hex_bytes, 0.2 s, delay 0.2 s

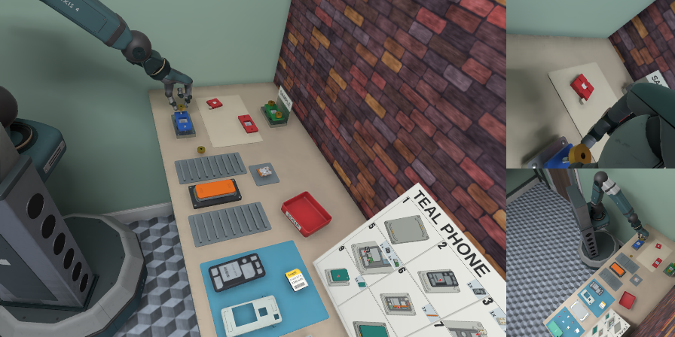R -142 603 812, 9 99 -11, 79 0 61, 10, tips 15 28 124, 16 62 125, 7 45 63. Base. Camera 665, 11 72 68, 99 -15 0

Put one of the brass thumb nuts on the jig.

7FF8018267E57FC800FFF800800800800800800800800800800800800
